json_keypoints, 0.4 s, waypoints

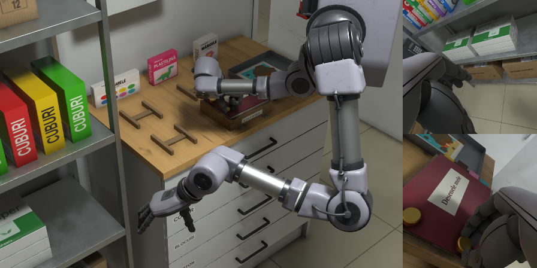R 359 -355 71, 1 0 -100, -68 -73 0, 10, tips 9 33 123, 22 60 125, 5 56 124, -11 40 60, -27 37 55. L 381 347 179, 0 0 -100, -100 0 0, 96, tips 15 12 123, 26 -105 124, 5 -106 125, -16 -106 122, -40 -102 103. Base. Camera 66 1365 1239, 18 -79 -59, -98 -22 0
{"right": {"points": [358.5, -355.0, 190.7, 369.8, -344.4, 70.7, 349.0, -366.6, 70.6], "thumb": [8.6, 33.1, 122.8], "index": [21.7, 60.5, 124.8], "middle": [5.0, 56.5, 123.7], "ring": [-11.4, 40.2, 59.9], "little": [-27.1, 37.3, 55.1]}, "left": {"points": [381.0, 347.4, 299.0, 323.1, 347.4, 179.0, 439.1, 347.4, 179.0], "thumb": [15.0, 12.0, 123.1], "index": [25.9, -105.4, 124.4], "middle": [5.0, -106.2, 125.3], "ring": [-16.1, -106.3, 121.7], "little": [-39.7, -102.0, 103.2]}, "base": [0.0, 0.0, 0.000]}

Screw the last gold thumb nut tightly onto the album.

{"right": {"points": [361.2, -355.0, 191.7, 368.3, -349.1, 71.7, 353.1, -362.1, 71.8], "thumb": [22.1, 58.6, 113.5], "index": [20.7, 44.2, 119.2], "middle": [5.0, 50.2, 121.4], "ring": [-11.6, 42.1, 55.6], "little": [-27.2, 38.6, 51.5]}, "left": {"points": [381.2, 347.6, 299.0, 323.2, 347.5, 179.1, 439.2, 347.5, 179.0]}, "base": [0.1, 0.0, 0.000]}
